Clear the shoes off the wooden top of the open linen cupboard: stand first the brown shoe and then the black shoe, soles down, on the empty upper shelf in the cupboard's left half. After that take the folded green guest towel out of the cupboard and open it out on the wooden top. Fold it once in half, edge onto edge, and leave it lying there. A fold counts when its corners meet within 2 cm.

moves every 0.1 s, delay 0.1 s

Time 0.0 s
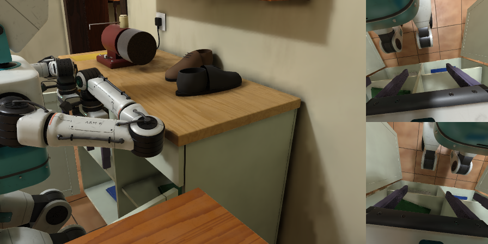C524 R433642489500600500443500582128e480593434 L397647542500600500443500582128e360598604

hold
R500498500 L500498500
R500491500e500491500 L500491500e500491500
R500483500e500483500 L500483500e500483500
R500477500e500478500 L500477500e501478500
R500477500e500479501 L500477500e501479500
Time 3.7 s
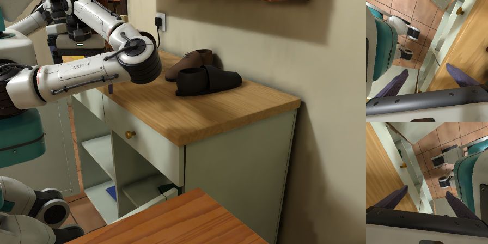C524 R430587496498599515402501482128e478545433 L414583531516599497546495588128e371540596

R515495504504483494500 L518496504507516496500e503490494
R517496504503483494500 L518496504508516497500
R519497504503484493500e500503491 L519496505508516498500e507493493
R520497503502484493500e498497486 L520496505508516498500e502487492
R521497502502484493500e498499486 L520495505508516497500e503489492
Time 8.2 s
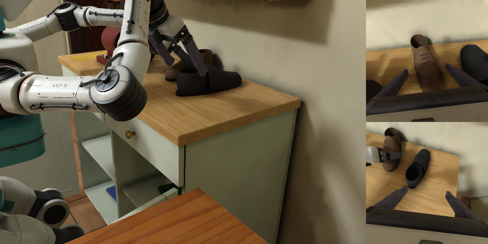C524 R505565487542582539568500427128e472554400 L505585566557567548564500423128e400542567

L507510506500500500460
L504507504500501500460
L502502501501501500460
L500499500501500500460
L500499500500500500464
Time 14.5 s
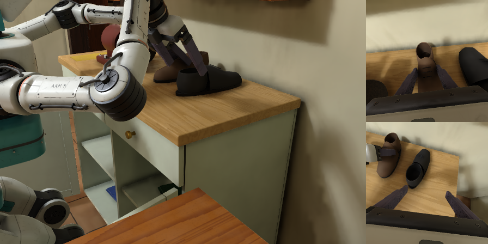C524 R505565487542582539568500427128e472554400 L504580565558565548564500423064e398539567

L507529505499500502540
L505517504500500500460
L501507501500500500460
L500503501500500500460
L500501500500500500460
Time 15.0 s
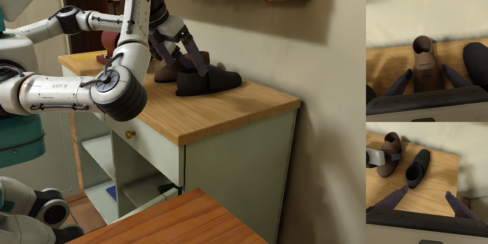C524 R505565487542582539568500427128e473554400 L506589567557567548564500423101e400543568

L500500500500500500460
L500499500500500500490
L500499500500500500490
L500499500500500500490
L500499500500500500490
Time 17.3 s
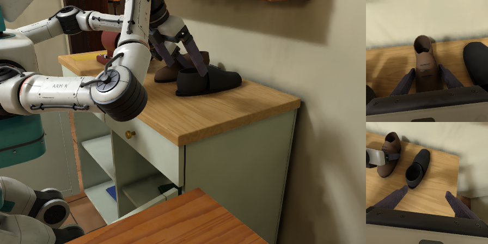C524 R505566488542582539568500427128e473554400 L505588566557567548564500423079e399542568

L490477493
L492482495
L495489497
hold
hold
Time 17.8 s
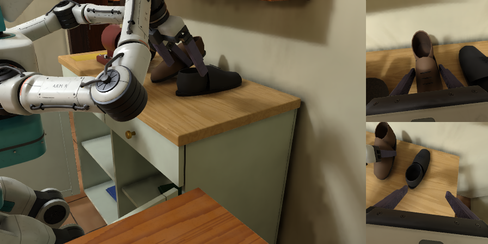C524 R505566487542582539568500427128e473554400 L501579564557567547564500423079e397538568

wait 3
L500500500
hold
L500500500
hold
hold
L503505502
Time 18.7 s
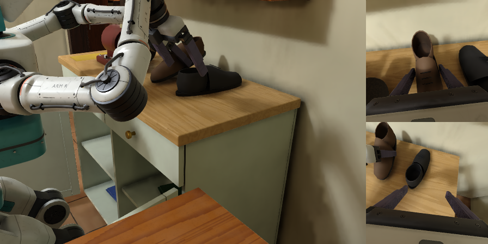C524 R505566488542582539568500427128e473554400 L502580564557567547564500423079e398538568

L506511504
L507514504
L507512504e503505498
L506511504501500499500e502504499
L505510504500500499522e502505500
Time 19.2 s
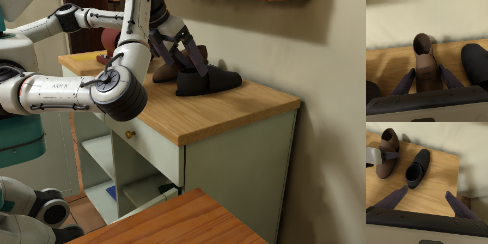C524 R505565488542582539568500427128e472554400 L505586566557567547564500423080e399542567

hold
hold
hold
L500501500
hold
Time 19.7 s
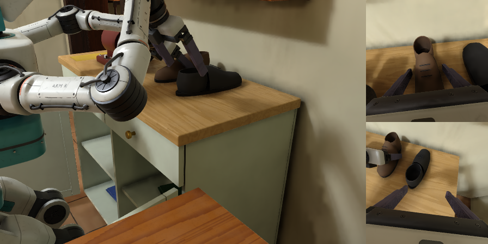C524 R505566487542582539568500427128e472554400 L506588566557567547564500423102e400543567

L499501500
L496503497
L494505495
L493506494
L493506495
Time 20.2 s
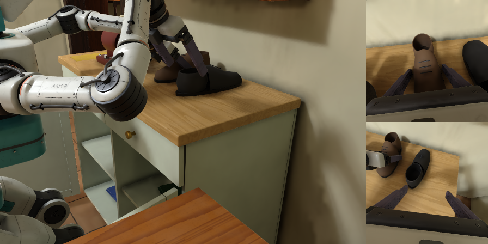C524 R505566487542582539568500427128e472554400 L504590565557567547564500423102e399543569

L495504497
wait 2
L500500500500500500460
L500500500500500500460
L500500500500500500460
hold
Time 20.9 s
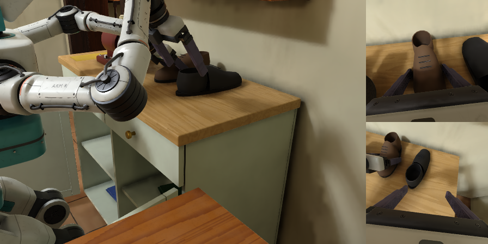C524 R505566487542582539568500427128e473554400 L502591564557567548564500423096e399543569

L500500500500500500490
L500500500500500500490
L500500500500500500490
L500500500500500500490
L500500500500500500490
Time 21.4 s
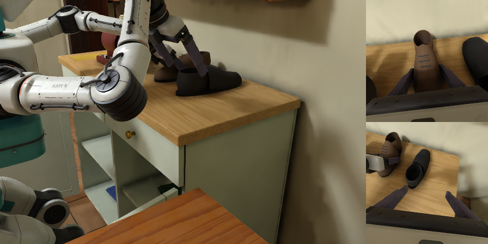C524 R505566487542582539568500427128e473554400 L502591564557567548564500423084e399543569

L501500500500500500490
L501500500500500500490
L500500500500500500490
hold
hold
L497493497
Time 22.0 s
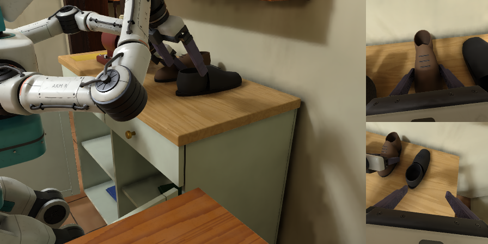C524 R505566487542582539568500427128e473554400 L502591564557567548564500423081e399543569

L494486495
L493479495
L492478495
L494482496
L496487497
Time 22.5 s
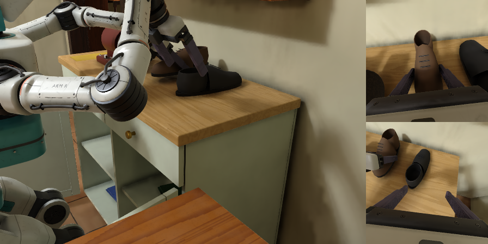C524 R505566488542582539568500427128e473554400 L499583561557567548564500423081e397538569

hold
L499497500
hold
hold
L489495493500506500500
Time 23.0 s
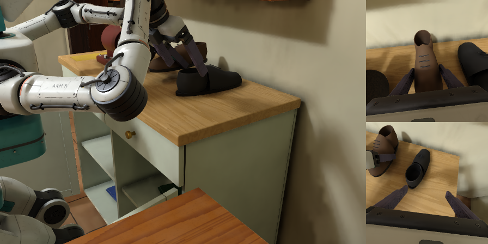C524 R505566488542582539568500427128e473554400 L498581561557567548564500423081e396537569

L477491487500511500500e479489523
L468488483500515499500e473487528
L464488480500517500500e470490530
L461488478500518500500e469493528
L460489477501518500500e469495525
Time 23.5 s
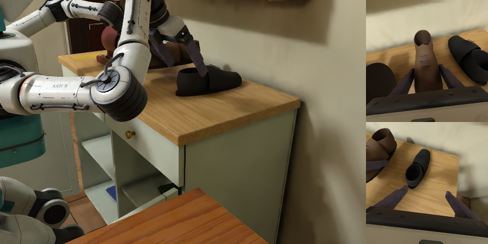C524 R505565488542582539568500427128e472554400 L484576553568566532543500410081e382532584

L461490475501518500500e471497522
R500500500501501501500 L462490473500518500500e473499519
R499500504503506503500e500496501 L463491472500518500500e475500517
R499500507505511505500 L465493470500518500500e478501514
R499500509507513507500 L467495468500519500500e482502511
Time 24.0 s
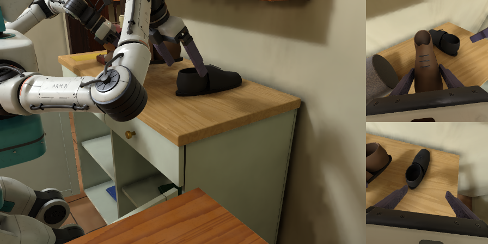C524 R505566489542582539563504423128e473553401 L463571538575566508510501400081e367532594

R499501509507514508500 L470497465500519500500e487503508
R498501510507514508500 L474500463500518500500e494504505
R498501510508514508500 L478503462500518500500e499505503
R499501509508515508500 L481506461500519501500e504506501
R498500510507515508500 L484509460500519501500e509507499
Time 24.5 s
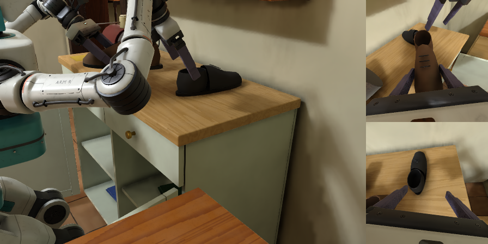C524 R504566494540583540538524411128e475552406 L449572518573566481474501403081e365534597

R498500510507514507500 L486512461499518500500e512509498
R498500509507514507500 L488514462499518500500e514511497
R498501509507515508500 L489519463499518500500e516515497
R498501509507515508500 L489524466499518500500e516518497
R498500509507515507500 L489531470500518500500e516522498
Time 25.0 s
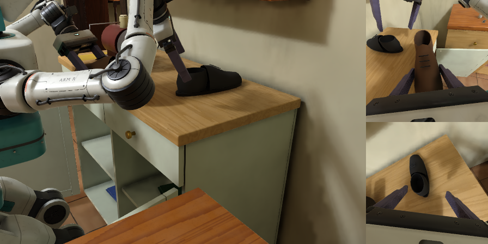C524 R503566499538584539507540409128e476552411 L442581497561566457442500418081e373541595

R497499509507515507500 L489539474500517500500e515527499
R497500510507515507500 L488545481500515500500e511531501
R497500509507515507500 L487548489500512501500e505532504
R497499509507515508500 L485550497500510502500e499532505
R497499509507515508500 L484549503500508501500e493531507
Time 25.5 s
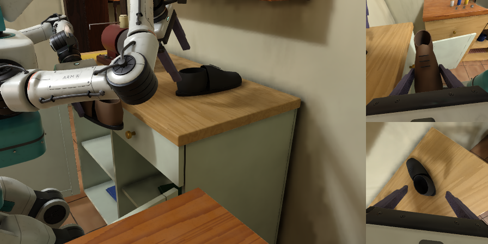C524 R502566504538584539475550417128e477551415 L435605486546567442421499438081e378558596

R496499509507515507500 L483548509500505501500
R496500508506515507500 L483546515500503501500
R497500508506515507500 L484544520500502501500
R497499509507515507500 L484543524499500500500e470518514
R496499508507515507500 L483541527499498500500e470508513
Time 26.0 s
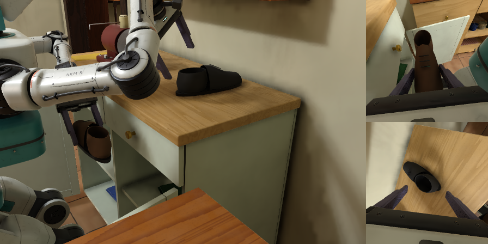C524 R500566509537584539445554436128e478550420 L426632493540567438417498445081e366573603

R496498508506515507500 L482539529499496500500e471503511
R497498508506515506500 L481537530500495500500e467506511
R497499508506515506500 L480535532500494500500
R497499507506515507500 L479533533500492499500
R498499507506516507500 L478532535500491499500
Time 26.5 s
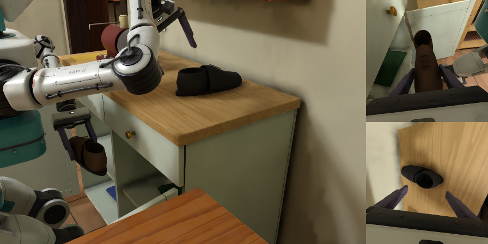C524 R498565514538584538423551462128e479549425 L416653510546566441422498437081e344580608

R498499507506516507500 L478530536501490500500e451509501
R499499506506516506500 L478528538501490500500
R501499506506516506500 L477526539501489500500
R501499506506515506500 L477524541501488501500
R502500504506516506500 L478523543502488501500
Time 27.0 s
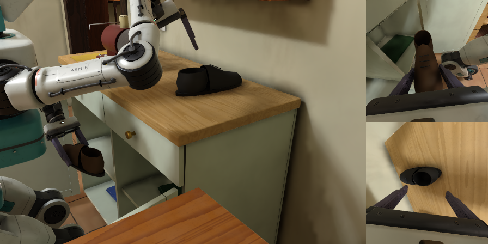C524 R498565517538585536410543494128e479548430 L403669531558566452436500423081e316583605

R503500504506516506500 L479521545502488501500
R505501504506516506500 L482520547501488502500
R507501502506516506500 L486519549501488503500
R508502501505516506500 L493517550501487502500
R509502501505516505500e500499504 L499517551501485501500
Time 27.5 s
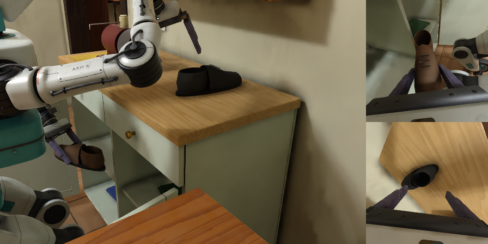C524 R500565519539586533409531527128e479548434 L393681557564569468456499410081e300581600

R511503500505516505500e500499503 L506517552501484501500
R512504499505516505500e500500502 L515516552501483500500
R513506499505516505500 L521515550500483499500
R513505499506517505500 L523515548500482499500
R513506499505517506500 L525513547501482499500
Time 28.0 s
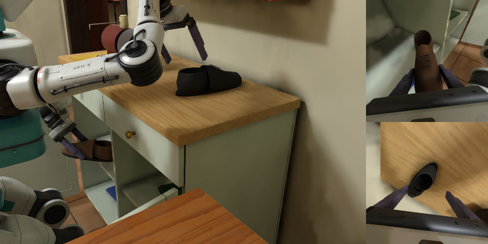C524 R507567519540587529420518557128e479549435 L399691585571570489486500401081e299591596

R513507499505516506500 L525512546501482498500
R513508499505516505500 L525510545501482498500
R513508499505516505500 L525508544501481498500
R510508500504513504500 L526506544501481498500e516528490
R507506500503510503500 L525505544501482499500e520526491
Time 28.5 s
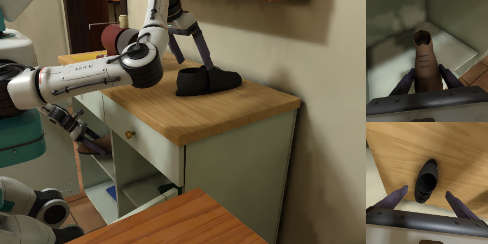C524 R514572519539589525440503580128e479551438 L412698610572568516521500402081e307606592

R504503500502505502500 L525503544500482499500e524524492
L524503543500483499500e527522492
L521506537501485499500e528521491
L517509529501487499500
L511511517
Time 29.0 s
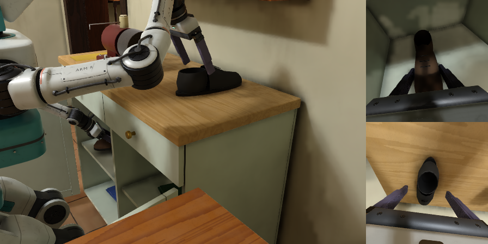C524 R515573519538589525446500584128e479551438 L423703632564567537551500414081e321618587

L505510506501498499500
L502506500
hold
hold
hold
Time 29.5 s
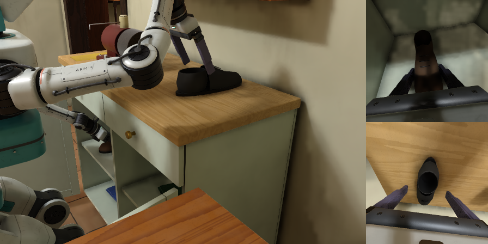C524 R515573519538589525445500584128e479551438 L425707635562567541554500416081e324621585

hold
hold
L501498501
L501497501
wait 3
R507507504500500500497 L500500500500500500535
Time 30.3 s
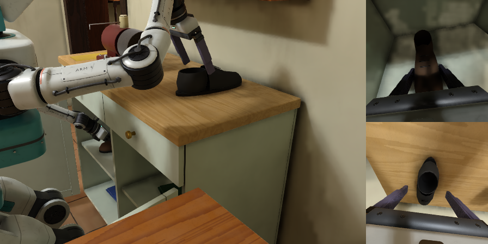C524 R515573519538589525445500584128e479551438 L425707635562567540554500416081e324620585

R515514508
R521520511500500500492
R523522512500500500488
R521522512
R517521511 L499501500
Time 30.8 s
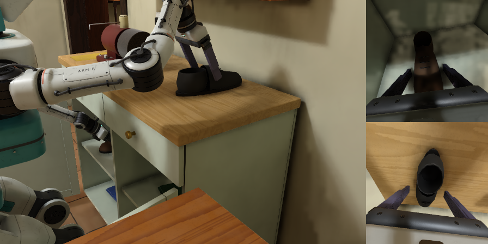C524 R525582524537589524445500584116e479555444 L426706635563567541554500416116e324620586

R513517509e500503506
R510515506501500499496 L498500499
R507513505 L490497493
R506511504500500500460 L480495487
R503505502500501500460 L472493483
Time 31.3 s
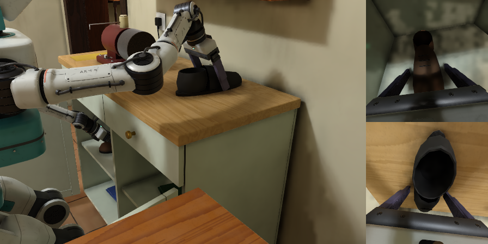C524 R531591528538589525445500584102e479558446 L422706633562567540554500416116e319620584

R501501500500501500463 L468492480
L467491478
L468490476499502500500
L471489471495505499500
L475488466492508499500
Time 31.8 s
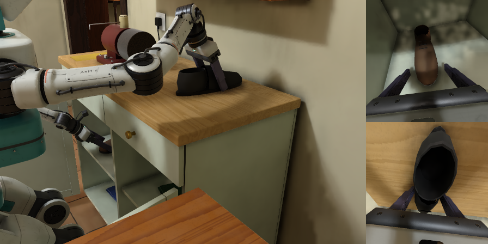C524 R531592529538589525446500584081e479558447 L405700621563567538553499415116e299612582

L481488464490511499500
L485489463489513499500
R496494498 L486489463489513499500
R493486495 L487489463488513499500
R491481494 L487489463488513498500
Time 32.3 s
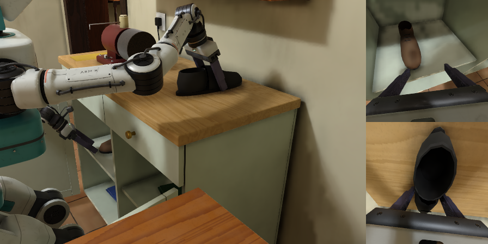C524 R530591528538589524446500584080e479557446 L395694600570571510533480408116e293594591

R490479494 L487488466489512498500
R491481495500499499500 L489491473491509499500
R494486496 L491494483494506500500
R497492498500500500500 L495497490497504500500
hold
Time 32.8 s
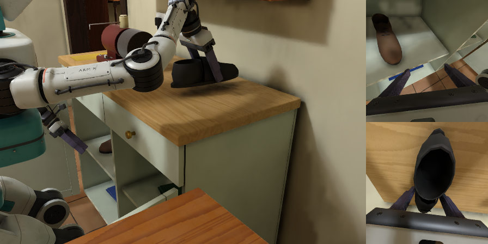C524 R526582525538589525445500584080e479554444 L390689586571569487517465408116e294585595

hold
hold
hold
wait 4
R494491499500493500500
R488484498500486500500
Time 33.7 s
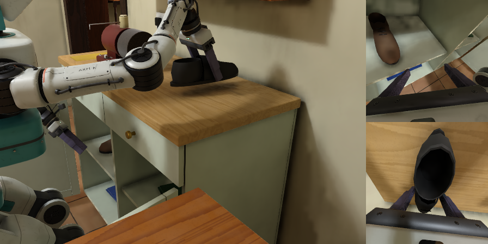C524 R526582525538589525444500583080e479554443 L390689585571569486516465408116e294585595

R485481497500483500500
R485482497500482500500 L500501500
R484483497500482500500
R484484496500482500500
R484485496500482500500
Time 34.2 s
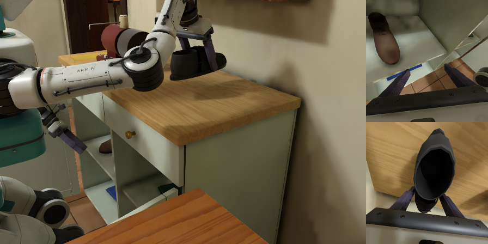C524 R518573523527589536420500560080e480552438 L390689585571569486516465408116e294585595

R484486496500482500500
R485488497500482500500e499496494
R485490497500482500500e499496495
R485491497500482500500e499498496
R484492497500482500500 L500498498
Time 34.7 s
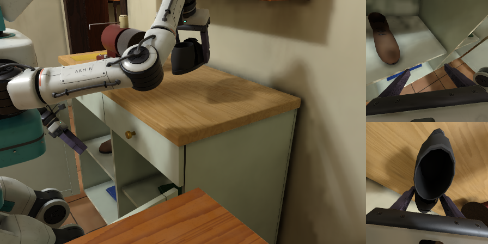C524 R509567521513589543404500528080e479551435 L390689585571569486516465408116e294585595

R484494497500482500500 L502489490498503499500
R485496498500482500500 L505479480495507499500
R486497498500482500500 L505469472492510498500
R485499499500482500500 L502461467490512497500
R484501500500482500500 L497456467490512497500
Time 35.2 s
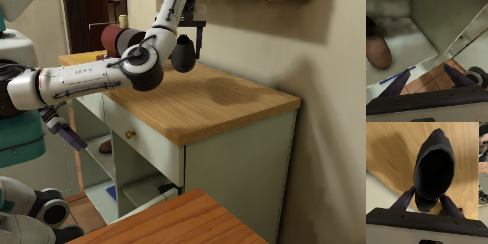C524 R501564520497589545400500493080e480551436 L392678576571565472504456410116e295576598

R485503500500482500500 L495454470490512497500
R485504500500482500500e500500503 L495453473490511497500
R484506501500482500500e499496499 L495451476491511497500
R484507502500482500500e499498501 L495450478492510496500
R484510503500483500500 L496449480492510495500
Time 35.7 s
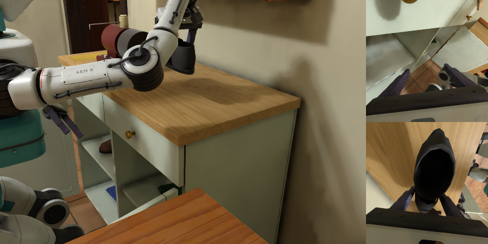C524 R492568520481589541409500458080e479552437 L389652560565554447483442420116e290563596

R483512504500482500500 L496448481492509494500e491484492
R482514504500482500500e500501505 L497448482492509494500e489487491
R482514503500482500500e500499505 L498448484492508494500
R482515503500482500500 L500448485492508493500
R482516503500482500500 L502447486493508492500
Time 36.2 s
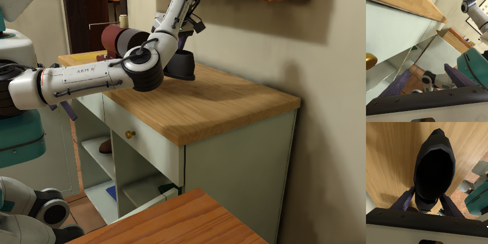C524 R482575522468589532429500429080e480554441 L387623550560539430465434433116e285555591

R482516503500482500500e499502506 L504447487494507491503
R482515502500482500500e499499507 L507446489494507491500
R483514501500482500500e499503509 L510446490494507490500
R487513500500482500500e499499510 L514448490494506490500
R490509498501482500500e498495507 L517449490495505490500
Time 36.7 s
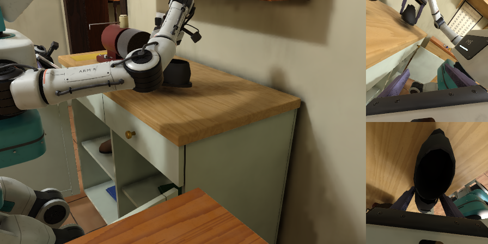C524 R473585524459589519458500409080e479555446 L391594544554522419446435446119e284555591

R493507497500483500500e497494507 L522451490496504490500
R496508496500485500500e498495507 L527454490497502490503
R499511498500491500500e499499502 L532459489498500490500
R500514499500497500540 L536464487499499490500
R500509500500500500540 L540469487501497492500
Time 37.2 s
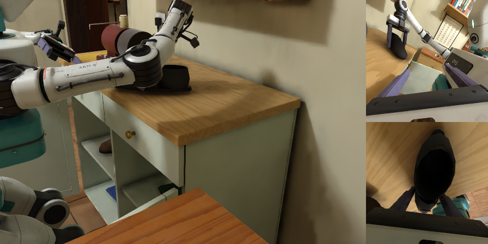C524 R470591522455589508483500402080e478554448 L405570538552509415432444452122e297567600

R500504500499501500540 L543473487502495494504
R500504500499501500540 L546477487505493495500e546508516
R500504500499501500540 L547481487508491497500
R500502499499500500532 L546487487510490501500
R501500498 L543494488512490504500
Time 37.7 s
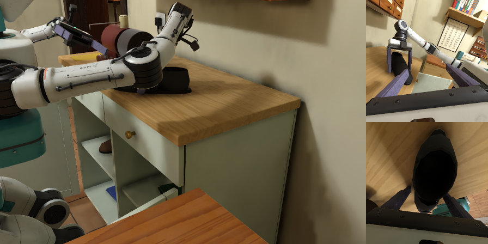C524 R470592522455589508482500402120e478554449 L429556530561513422433455440126e324569609

R506490498500500499500 L537502490514490505500
R511477498500500498500e496482504 L531508493515490506500
R515465498499500497500e491467507 L526511496515490507500
R519460495499500496500e488462507 L522512498514490507500
R521459489500500495500e487464501 L518513499514490507500
